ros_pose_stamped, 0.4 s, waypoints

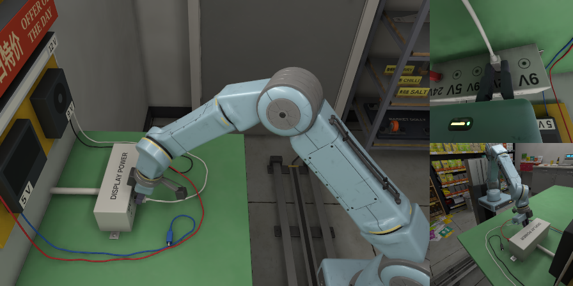R 644 -225 52, 34 1 -94, 0 100 1, 12. Camera 450 359 821, 0 -72 -70, -100 -2 1
pose: {position: {x: 0.6438, y: -0.2250, z: 0.0520}, orientation: {x: 0.002, y: 0.985, z: 0.003, w: 0.174}}
gripper: {position: 0.0124}

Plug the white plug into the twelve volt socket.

pose: {position: {x: 0.6453, y: -0.2256, z: 0.0521}, orientation: {x: 0.002, y: 0.984, z: 0.002, w: 0.179}}
gripper: {position: 0.0247}
